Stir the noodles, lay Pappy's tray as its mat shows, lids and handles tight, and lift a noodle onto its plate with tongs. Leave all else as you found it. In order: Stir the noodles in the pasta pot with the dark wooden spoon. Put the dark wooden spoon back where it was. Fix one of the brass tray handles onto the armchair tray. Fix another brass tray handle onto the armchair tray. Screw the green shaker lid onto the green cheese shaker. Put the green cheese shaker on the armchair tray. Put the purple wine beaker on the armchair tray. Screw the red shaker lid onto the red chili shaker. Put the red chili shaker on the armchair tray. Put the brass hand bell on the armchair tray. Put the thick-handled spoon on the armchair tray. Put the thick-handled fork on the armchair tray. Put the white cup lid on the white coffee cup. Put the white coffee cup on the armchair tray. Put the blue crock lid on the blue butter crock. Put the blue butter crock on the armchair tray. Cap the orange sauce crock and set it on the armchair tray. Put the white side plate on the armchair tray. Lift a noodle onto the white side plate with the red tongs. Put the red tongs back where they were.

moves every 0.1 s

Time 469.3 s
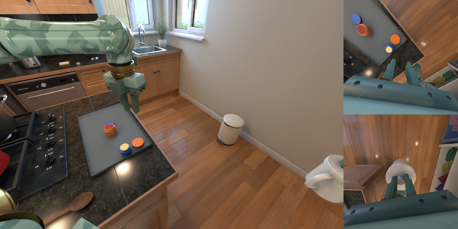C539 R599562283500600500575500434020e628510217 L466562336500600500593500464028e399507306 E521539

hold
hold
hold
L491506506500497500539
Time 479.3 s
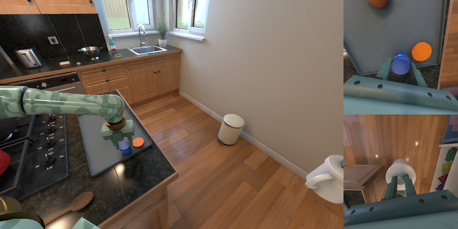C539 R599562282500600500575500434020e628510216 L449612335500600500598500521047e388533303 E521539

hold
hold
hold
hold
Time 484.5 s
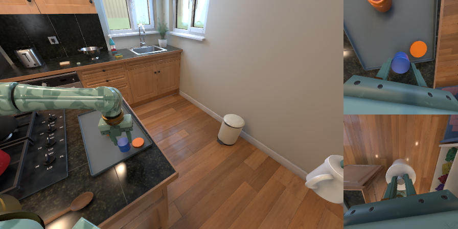C539 R599562282500600500575500434020e628510216 L449604335500600501598500521047e386531301 E521539

hold
hold
L502494500500504500500
L504488500500509500500
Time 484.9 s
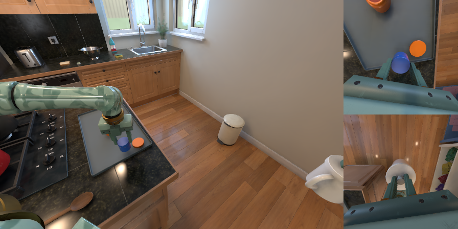C539 R599562282500600500575500434020e628510216 L449603335500600501598500519047e386531301 E521539

L507482500500514500500
L508479499500517499500
L509477499500519500500
L509477499499519500500
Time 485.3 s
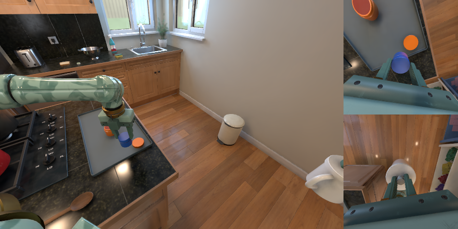C539 R599562282500600500575500434020e628510216 L453594335500600501600500492047e387529302 E521539

L509476500499519500500
L509477500500519500500
L509477500500519500500e507487504
L509477500500519500500
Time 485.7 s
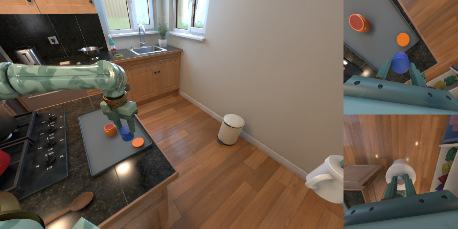C539 R599562282500600500575500434020e628510216 L456586335500600501595500468047e390525304 E521539

L509477500500518500500
L509478500500518500500
L509477500500519500500
L509477500500519500500
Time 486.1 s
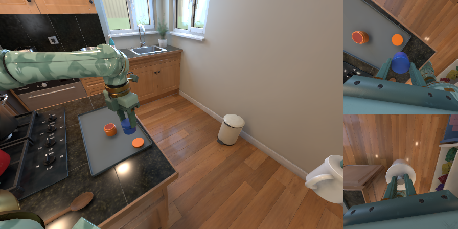C539 R599562282500600500575500434020e628510216 L461575335500600501581500441047e393521306 E521539

L509477500499518500500
L508477500499518500500
L508478500500518500500
L507480500500516500500
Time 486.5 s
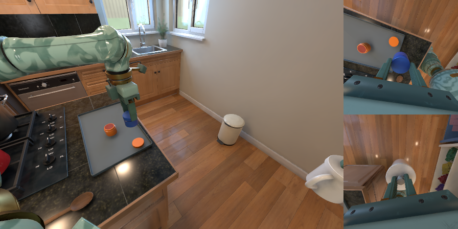C539 R599562283500600500575500434020e628510216 L464566335500600500563500422047e396517307 E521539

L506485500500512500500
L504490500500508500500
L501495499500504500500
hold
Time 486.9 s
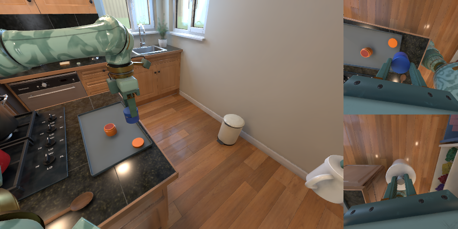C539 R599562283500600500575500434020e628510216 L465563335500600500554500416047e398515308 E521539

hold
hold
hold
B498501500
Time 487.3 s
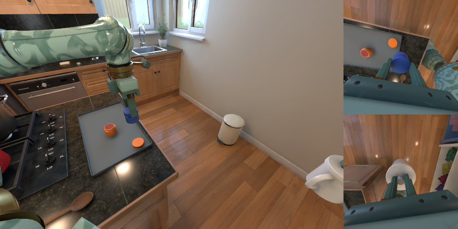C539 R599562282500600500575500434020e628510216 L465563335500600500555500416047e398515308 E521539

B495504500
B490507501
B486509501
B482511501
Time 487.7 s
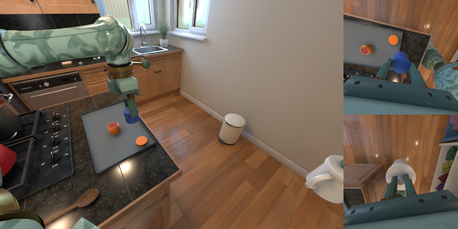C539 R599562282500600500575500434020e629510217 L465563335500600499555500416047e399515308 E521539

B479514500
B475517500
B472519501
B468521501
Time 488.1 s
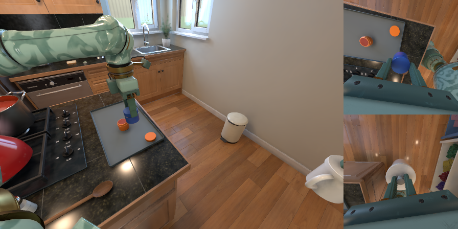C539 R599562282500600500575500434020e628510216 L465563335500600499555500416047e398515308 E521539

B465523501
B462525501
B460527502
B457529502
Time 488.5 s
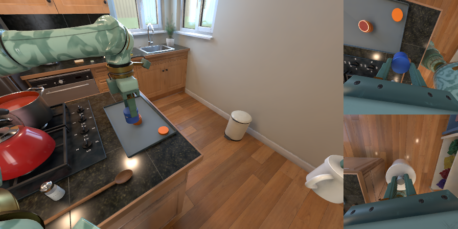C539 R599562283500600500575500434020e630510218 L465563335500600500555500416047e400515309 E521539

B455529501
B453531501
B452532501
B452532502
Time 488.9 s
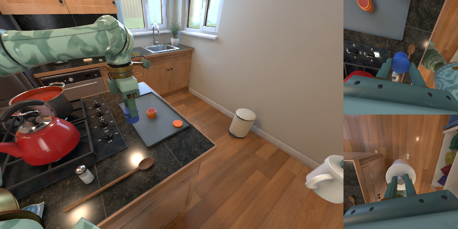C539 R599562283500600500575500434020e631510218 L465563335500600500555500416047e400515310 E521539

B450533502
B450533502
B450533501
B450533501
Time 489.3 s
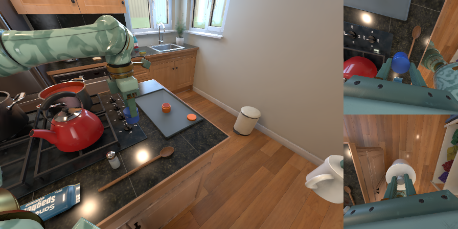C539 R599562283500600500575500434020e631510218 L465563335500600500555500416047e401515310 E521539

B450533501
B452532502
L500499500 B453532502
B455530502
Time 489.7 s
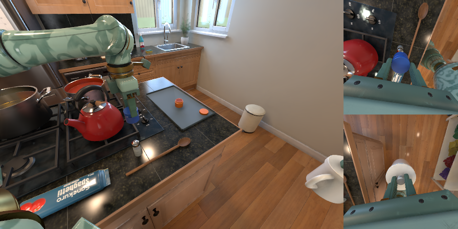C539 R599562283500600500575500434020e631510218 L466563335500600500555500416047e401515310 E521539

B456529501
B458528501
B461526501
B464524501
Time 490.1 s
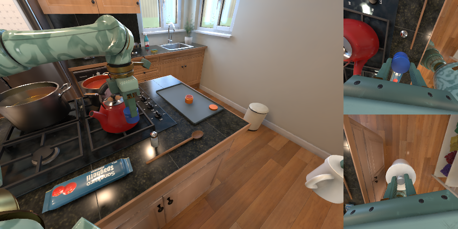C539 R599562283500600500575500434020e631510218 L466563335500600500555500416047e400515310 E522539

B467522501
B470520501
B473518501
B476515501
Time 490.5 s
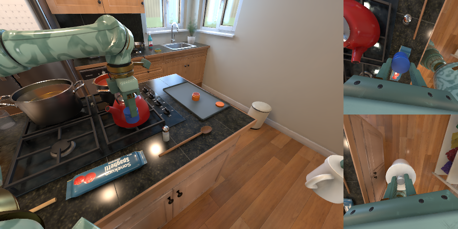C539 R599562283500600500575500434020e630510217 L466563335500600500555500416047e399515309 E521539

B480513501
B485510501
B489508500
B493505500
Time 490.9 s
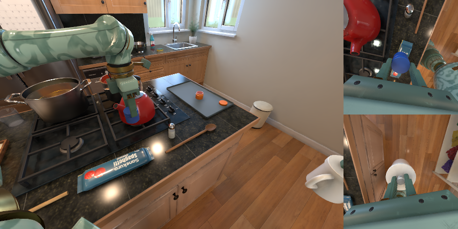C539 R599562283500600500575500434020e629510217 L466563335500600500555500416047e399515308 E521539

B496503500
B497501500
B495503500
B492506500
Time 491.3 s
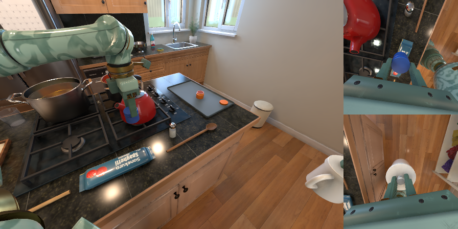C539 R599563282500600500575500434020e628510216 L465563335500600499555500416047e398515308 E521539

B488509500
B484511500
B480514500
B476516500
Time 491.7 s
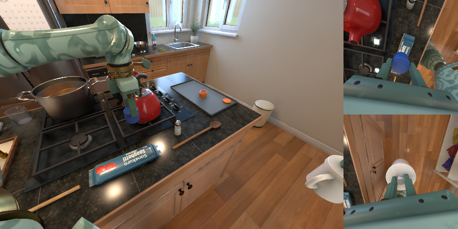C539 R599562282500600500575500434020e629510217 L465563335500600499555500416047e399515309 E521539

B473519500
B470521500
B467523500
B463525500
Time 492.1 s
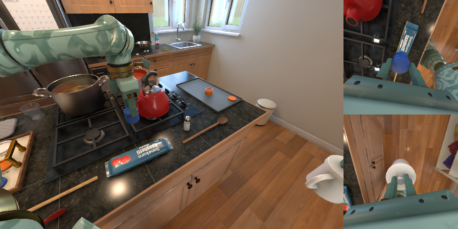C539 R599562282500600500575500434020e630510217 L466563335500600499555500416047e400515309 E521539

B461527500
B459529500
B457530500
B455531500
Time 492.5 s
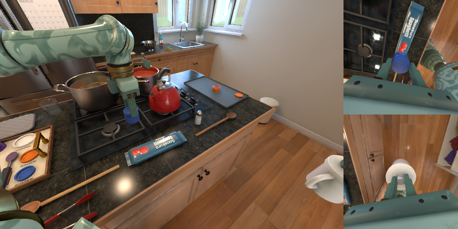C539 R599562282500600500575500434020e631510218 L466563335500600499555500416047e400515309 E521539

B454532500
B453533500
B452533500
B451534500
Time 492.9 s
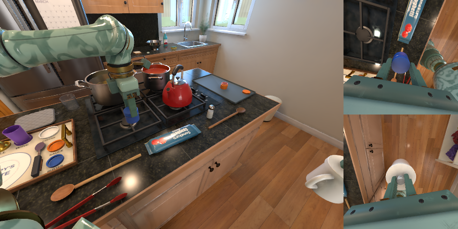C539 R599562282500600500575500434020e631510218 L466563335500600500555500416047e401515310 E521539

B451534500
B451534500
B451533500
B452533500
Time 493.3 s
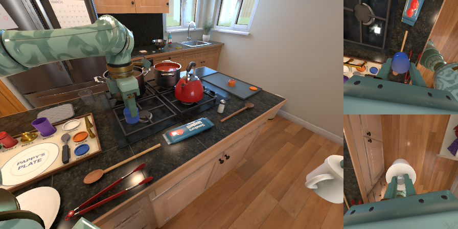C539 R599562282500600500575500434020e631510218 L466563335500600500555500416047e401515310 E521539

B454532500
B455531500
B456530500
B458529500
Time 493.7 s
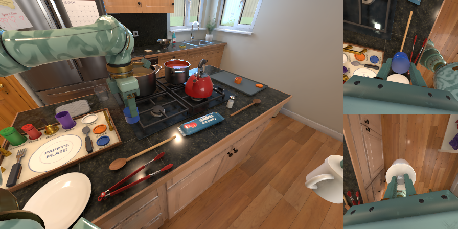C539 R599562282500600500575500434020e631510218 L466563335500600500555500416047e400515310 E521539

B461527500
B464525500
B467523500
B469522500
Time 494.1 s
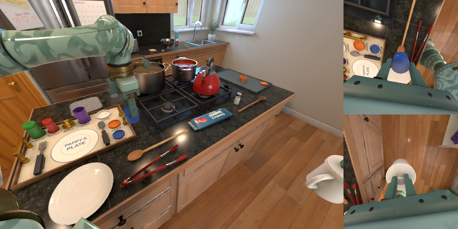C539 R599562282500600500575500434020e630510217 L466563335500600500555500416047e400515309 E521539

B472519500
B476517500
B480514500
B484512500
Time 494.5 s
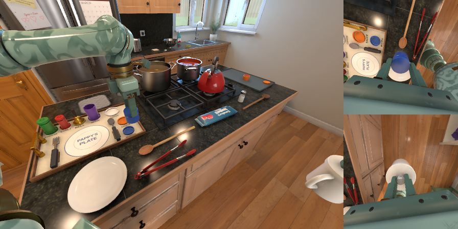C539 R599562283500600500575500434020e629510217 L466563335500600500555500416047e399515309 E522539

B487509500
B491506500
B495503500
hold
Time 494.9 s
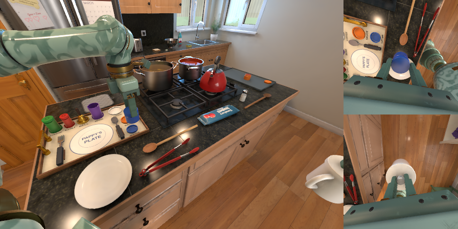C539 R599562283500600500575500434020e629510217 L466563335500600500555500416047e398515308 E522539

hold
hold
hold
hold
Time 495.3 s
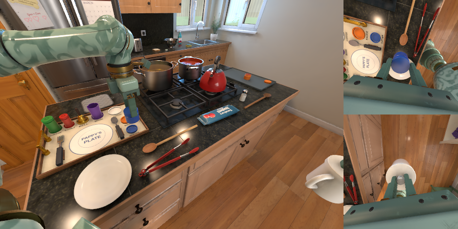C539 R599562282500600500575500434020e628510216 L466563335500600500555500416047e398515308 E521539

L497505508
L493512517
L489520528
L487525534
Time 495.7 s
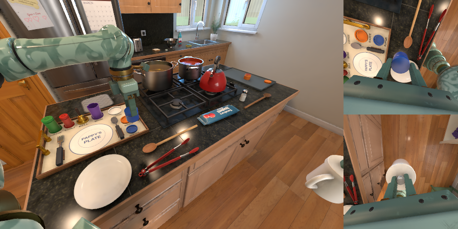C539 R599562283500600500575500434020e628510216 L463569344500600499555499416047e398518309 E521539

L486527537
L486527538
L486527539
L486527539
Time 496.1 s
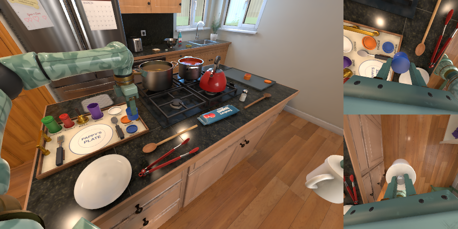C539 R599562282500600500575500434020e628510216 L457580360500600499555499416047e401525313 E521539

L487525535502500500500
L488522531
L491516523
L494510516
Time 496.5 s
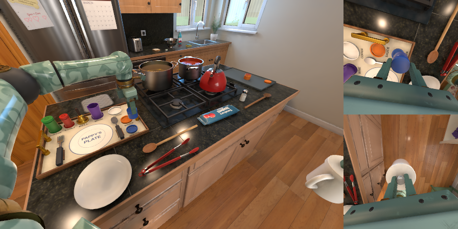C539 R599562282500600500575500434020e628510216 L453589372500600500555500416047e405530316 E521539

L497504508
hold
hold
L500499499
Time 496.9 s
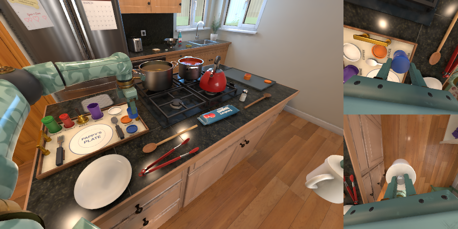C539 R599562283500600500575500434020e628510216 L453590373500600500555500416047e406531317 E521539

L499500498
L493505494
L486512489
L486521489
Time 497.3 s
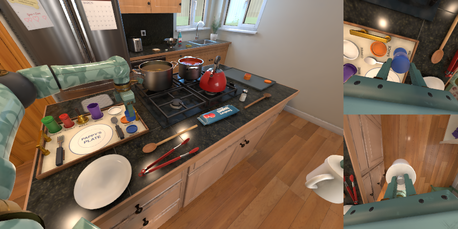C539 R599562283500600500575500434020e628510216 L449593370500600501555500416047e403532315 E521539

L491528493
L496532497
L500530499
L500523499
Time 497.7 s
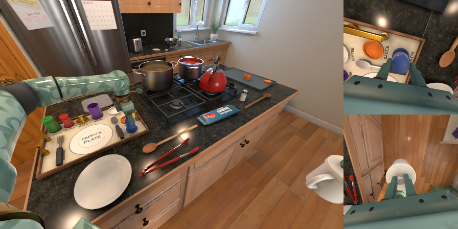C539 R599562282500600500575500434020e628510216 L448605369500600500555500416047e401537314 E521539

L500515499
L499510500
L500508500
L500505500
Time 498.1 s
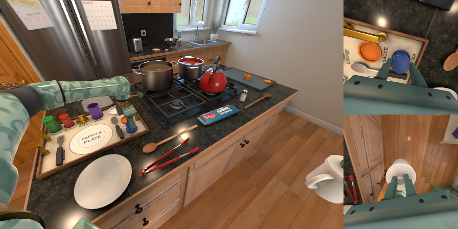C539 R599562283500600500575500434020e628510216 L448611370500600500555500416047e402539314 E521539

hold
hold
hold
L500502499500500500513
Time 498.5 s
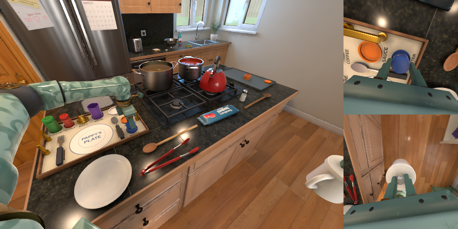C539 R599562283500600500575500434020e628510216 L448611370500600501555500416050e402539315 E521539

hold
hold
hold
hold
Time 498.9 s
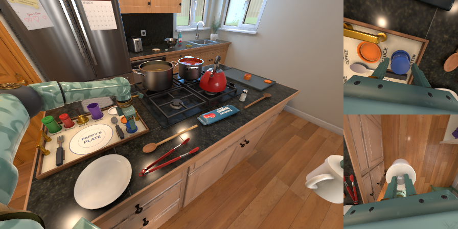C539 R599562283500600500575500434020e628510216 L448611369500600501555500416060e402540314 E521539

L499499500
L499499500
hold
hold
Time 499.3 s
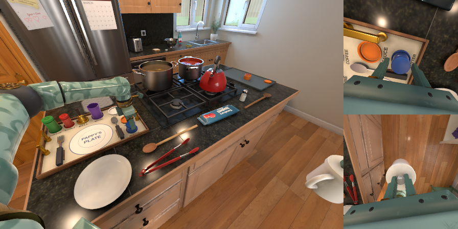C539 R599562283500600500575500434020e628510216 L448611370500600501555500416060e402540314 E521539

L500488499
L501475497500499500500e498485499
L507466487500493500500e494481496
L513462475500487500500
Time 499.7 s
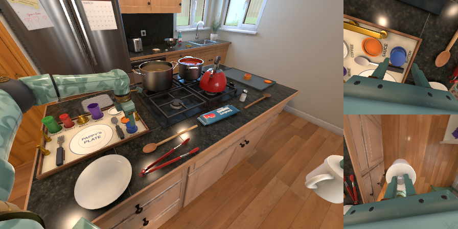C539 R599563283500600500575500434020e628510216 L449601366500600501560500420060e400535313 E521539

L516461469499485500500
L516460468499484500500
L517460468499483500500
L516460467499483500500
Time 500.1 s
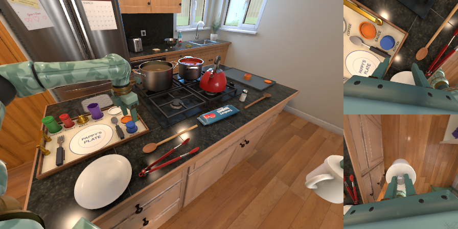C539 R599563283500600500575500434020e628510216 L456584353500600501577500436060e397528310 E521539

L516460467499484500500
L517460468499484500500
L516463470499485500500
L514466472499486500500
